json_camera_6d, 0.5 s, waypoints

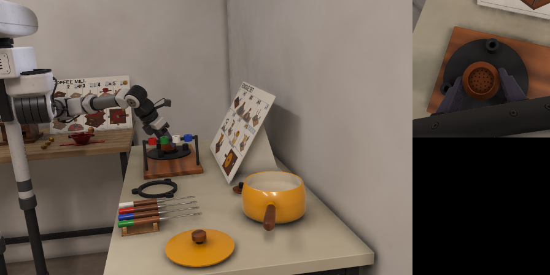R -148 18 1475, 45 73 51, 61 17 -78, 57. Base. Camera 445, -6 -97 -25
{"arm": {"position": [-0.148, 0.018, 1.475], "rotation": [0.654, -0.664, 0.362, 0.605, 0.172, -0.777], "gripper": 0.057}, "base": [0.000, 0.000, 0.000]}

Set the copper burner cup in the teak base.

{"arm": {"position": [-0.147, 0.029, 1.478], "rotation": [0.654, -0.664, 0.362, 0.605, 0.172, -0.777], "gripper": 0.074}, "base": [0.000, 0.000, 0.000]}
